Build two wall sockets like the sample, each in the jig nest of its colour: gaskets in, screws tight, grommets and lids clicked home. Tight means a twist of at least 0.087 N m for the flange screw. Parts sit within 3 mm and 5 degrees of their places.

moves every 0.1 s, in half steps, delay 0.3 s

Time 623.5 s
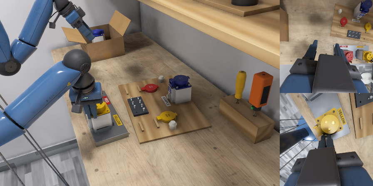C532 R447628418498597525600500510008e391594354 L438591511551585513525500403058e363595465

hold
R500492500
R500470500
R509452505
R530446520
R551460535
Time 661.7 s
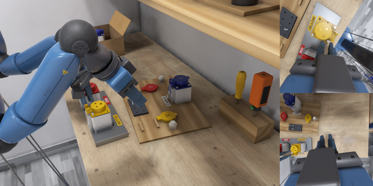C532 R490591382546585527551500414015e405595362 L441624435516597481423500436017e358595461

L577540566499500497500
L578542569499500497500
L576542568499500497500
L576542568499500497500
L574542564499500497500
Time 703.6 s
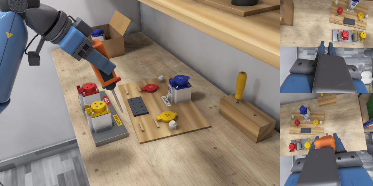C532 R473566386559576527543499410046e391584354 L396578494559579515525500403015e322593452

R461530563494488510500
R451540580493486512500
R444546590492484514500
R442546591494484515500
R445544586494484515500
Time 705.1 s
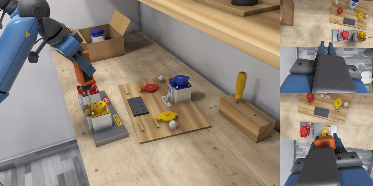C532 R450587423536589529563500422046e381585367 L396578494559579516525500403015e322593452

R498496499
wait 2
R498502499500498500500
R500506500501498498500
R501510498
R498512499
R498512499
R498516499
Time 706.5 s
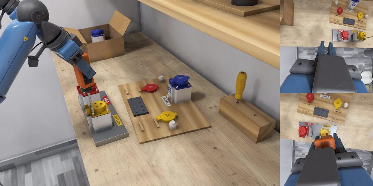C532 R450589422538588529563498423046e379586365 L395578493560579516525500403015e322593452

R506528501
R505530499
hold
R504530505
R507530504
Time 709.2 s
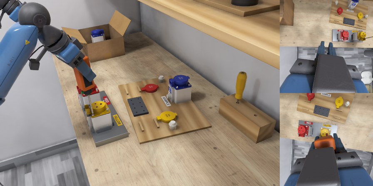C532 R449591423536588530565499424046e379587365 L396578493560579516525500403015e322593452

R501498503500488500500
R501488503500492500500
R499478502
R494466510501502498500
R487462522
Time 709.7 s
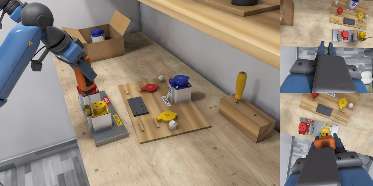C532 R450591423532589533573500431046e380587364 L396578493559579516525500403015e322593452

R481468544500504500500
R474484559500506500500
R480506546500506500500
R489522523
R496518507
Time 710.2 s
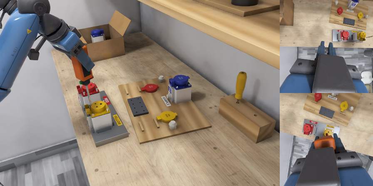C532 R447584428532588534572500431046e382584369 L396578493559579516525500403015e322593452

R499504497
hold
hold
R498502499
R500506500
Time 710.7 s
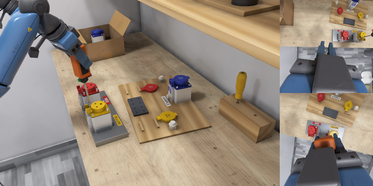C532 R445587435533588533570500429046e380584371 L396578494559579515525500403015e322593452

R500510500
R498512499
R498512499
R500512500
R500516500
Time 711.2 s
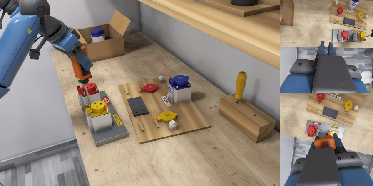C532 R445589435533588533570500429046e380584371 L396578494559579515525500403015e322593452

R502522501
hold
R504524500
R504524500
hold
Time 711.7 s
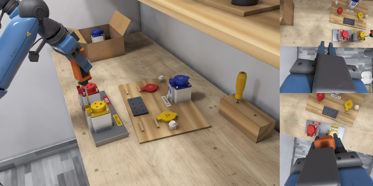C532 R444589435534588533570500429046e379585370 L395578493560579516525500403015e322593452

R503526502
hold
R502526501
R504526500
R504526500
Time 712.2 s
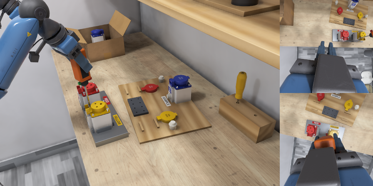C532 R444590435534588533570500429046e379585370 L395578493560579516525500403015e322593452

R504528500
hold
hold
hold
R503526502
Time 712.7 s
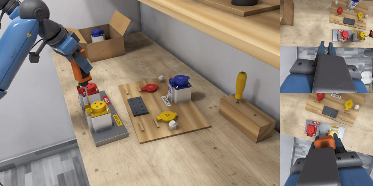C532 R444590435534588533570500429046e379585370 L395578493560579516525500403015e322593452

hold
hold
hold
hold
hold
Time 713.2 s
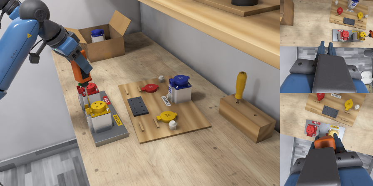C532 R444591435534588533570500429046e379585370 L395578493560579516525500403015e322593452

hold
hold
hold
hold
hold
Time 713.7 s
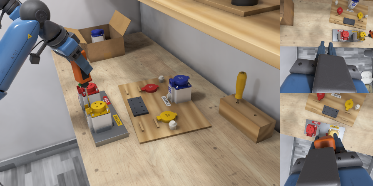C532 R444591435533588533571499429047e378585370 L396578493560579516525500403015e322593452

hold
hold
hold
R503516499502494501500
R502510501502484501500
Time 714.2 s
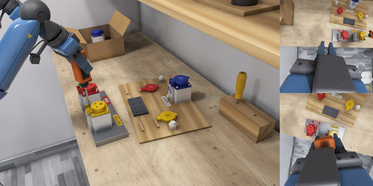C532 R444591435533588533572499430046e379585370 L396578493560579516525500403015e322593452

R502504501499484502500
R502498501499488502500
R500488500500494500500
R498480503
R490480517
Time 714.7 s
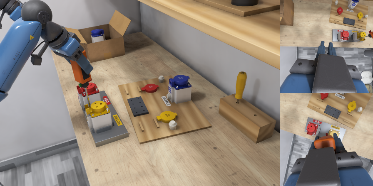C532 R444591435530588536577500437046e379585369 L396578493559579516525500403015e322593452

R482488534500498500500
R476490553
R469490568500498500500
R469490572
R470490566500498500500
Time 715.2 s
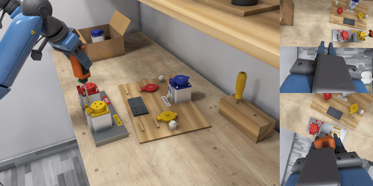C532 R443588439528589537579500439046e380584372 L396578493559579516525500403015e322593452

R479494548
R485498529
R490498513503498499500
hold
R499500497500500500500
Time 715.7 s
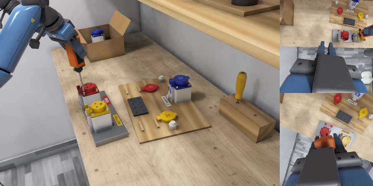C532 R436587456528589537580500440046e380580381 L396578494559579515525500403015e322593452

hold
hold
R502502501501500498500
R503506499505498496500
R502510497
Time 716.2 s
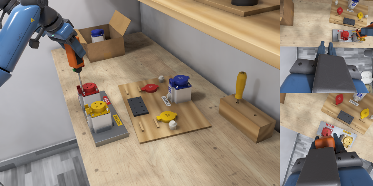C532 R435587458528588538580500441046e379579382 L396578493559579516525500403015e322593452

R501512498
R502516501 L500500500
R503520502
R505526503
R505532503
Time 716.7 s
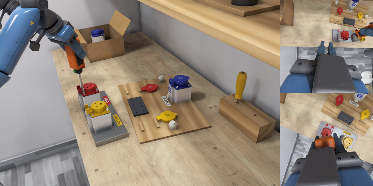C532 R435588457528587539581500441046e378580381 L396578493560579516525500403015e322593452

R505532503
R505534503
hold
R505534503
hold
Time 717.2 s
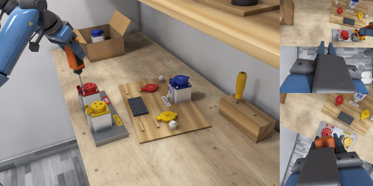C532 R434588457529587539581499441046e378580380 L395578493560579516525500403015e322593452

R505536503
hold
R507536504
hold
R507536504
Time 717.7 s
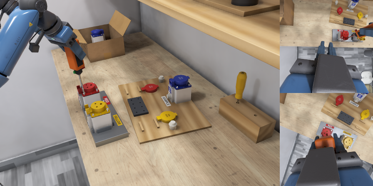C532 R434589457529587540581499441046e378581380 L395578493560579516525500403015e322593452

R507536504
R505536503
R505536503
hold
hold
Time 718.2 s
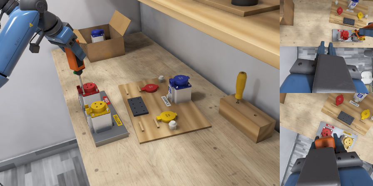C532 R434589457529587540581500441046e378581380 L395578493560579516525500403015e322593452

hold
hold
hold
hold
hold
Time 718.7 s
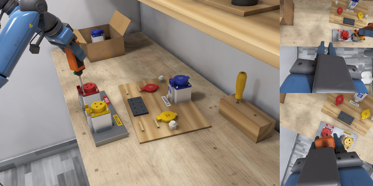C532 R434590457529587540581499441046e378581380 L395578493560579516525500403015e322593452

hold
hold
hold
hold
hold
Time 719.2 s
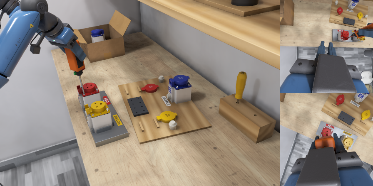C532 R434590458529587539582499443046e378581380 L395578493560579516525500403015e322593452

hold
hold
R505522503498496503500
R504516505497488505500
R503508502497486505500
R502500501498488503500
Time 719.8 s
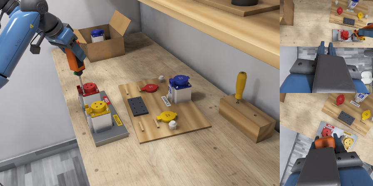C532 R434590457528587540582499443046e378581380 L395578493560579516525500403015e322593452

R500490500
R497480501
R492466509501502498500
R487462522501504498500
R481470544500506500500
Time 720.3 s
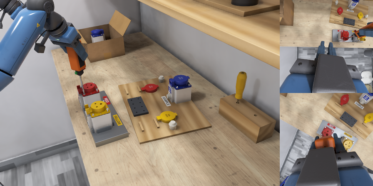C532 R435590458522589541587501451046e380580381 L396578494559579515525500403015e322593452

R476484560500508500500
R480506546500508500500
R490520522
R497516505
hold
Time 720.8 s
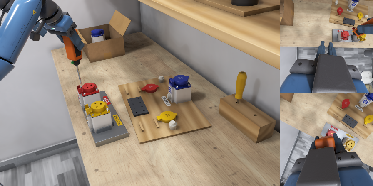C532 R431583467524588540585501447046e380575388 L396578493559579516525500403015e322593452

hold
hold
hold
hold
R498500499
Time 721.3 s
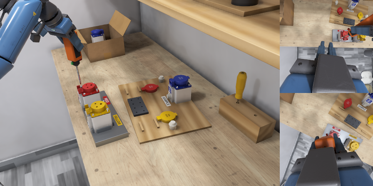C532 R430586470525588540584501446046e379575389 L396578493559579516525500403015e322593452

R498500499
hold
hold
hold
hold
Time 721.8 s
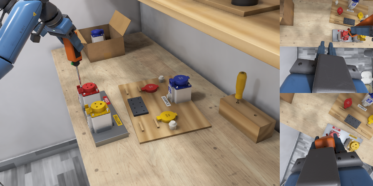C532 R430586470525588540584501446046e379575389 L396578494559579515525500403015e322593452

R497502501
R499506502501498498500
R500508500
R499510497
R499512497
R499518497
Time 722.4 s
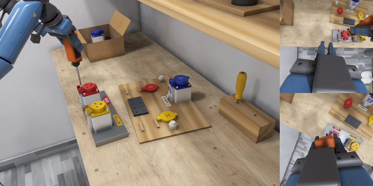C532 R430587471525588540584500446046e379576388 L396578494559579515525500403015e322593452

R500524500
R500528500
R499530502
hold
R501530505
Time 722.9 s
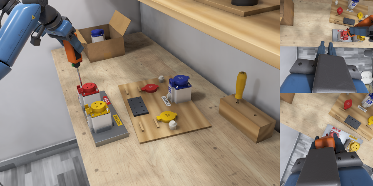C532 R430588470526587541584500446046e378576387 L396578493560579516525500403015e322593452

R504532505
hold
R503532499
R501532503
R504532505
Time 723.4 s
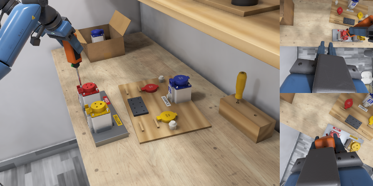C532 R430588470526587541584500446046e378577387 L395578493560579516525500403015e322593452

R505532503
R502534501
hold
R504534505
hold
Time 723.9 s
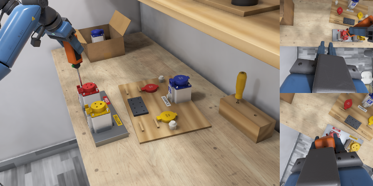C532 R430589470527587541584499446046e378577387 L395578493560579516525500403015e322593452

hold
hold
hold
hold
hold
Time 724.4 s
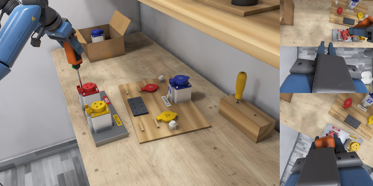C532 R430589470526588540585499447046e378576388 L395578493560579516525500403015e322593452

hold
hold
hold
hold
hold
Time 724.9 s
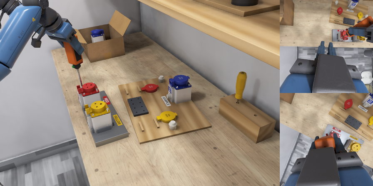C532 R430589470526587542584500446046e378577387 L395578493560579516525500403015e322593452

hold
hold
hold
hold
hold
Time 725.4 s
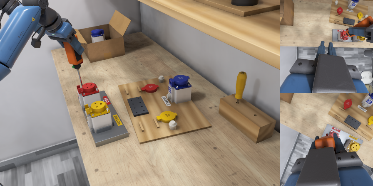C532 R430589470527587541584499446046e378577387 L396578493560579516525500403015e322593452

R500518500
R499508502
R499502502
R499498502
hold
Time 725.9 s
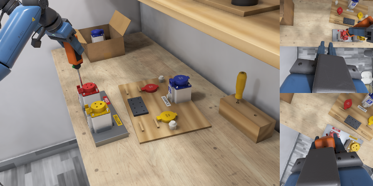C532 R430589470527587541584499446046e378577387 L396578493560579516525500403015e322593452

hold
R498502496
R498504499
R500504500
R500506500
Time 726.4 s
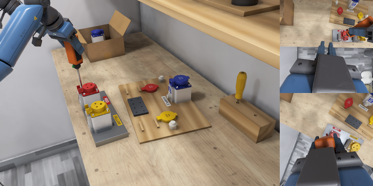C532 R430590471525588540584500447046e378576388 L396578494559579515525500403015e322593452

R500508500
R499512502
R499518502
R500522500
R502524501
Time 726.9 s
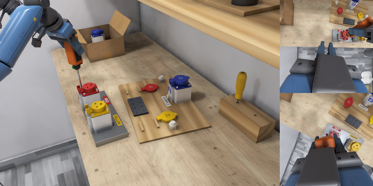C532 R430590470525588540584500447046e378577387 L396578493560579516525500403015e322593452

hold
hold
hold
hold
R502522501501504503500
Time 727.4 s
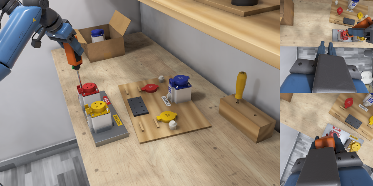C532 R430590470526588541585500447046e378577387 L396578493560579516525500403015e322593452

hold
hold
hold
hold
hold
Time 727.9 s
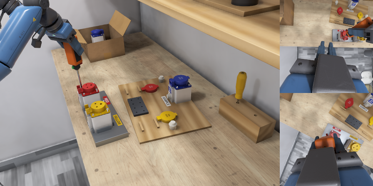C532 R429590470525588540585499448046e378577387 L396578493560579516525500403015e322593452

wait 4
R502518501499494502500
R501512503499482502500
R501506503499482502500
R500500500499488502500
R500492500
